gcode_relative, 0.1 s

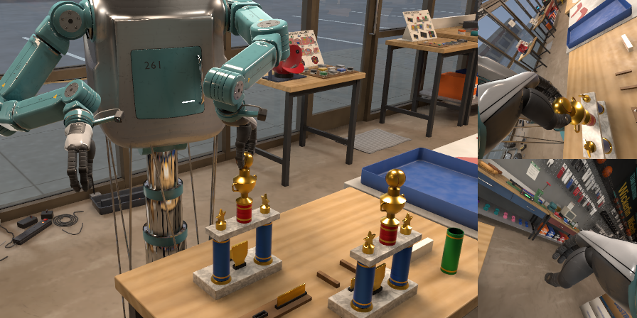R 424 -279 321, 34 -3 -94, 88 -34 33, 34, tips 15 22 124, 21 71 125, 4 72 125. L 447 84 337, 0 -1 -100, 75 -66 0, 34, tips 16 -21 124, 21 -71 125, 4 -69 125. Base. Camera 1491 -384 781, -85 37 -36, 39 92 1

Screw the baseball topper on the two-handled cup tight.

T1 G91 G1 X0.0 Y0.0 Z0.0 A0.0 B0.0 C0.0 S34.0
T2 G91 G1 X0.0 Y0.0 Z0.0 A-0.1 B0.2 C0.5 S19.5
T2 M100 (thumb) 0.6 8.1 2.0
T2 M100 (index) 0.0 -5.0 1.0
T2 M100 (middle) 0.0 -1.0 0.0
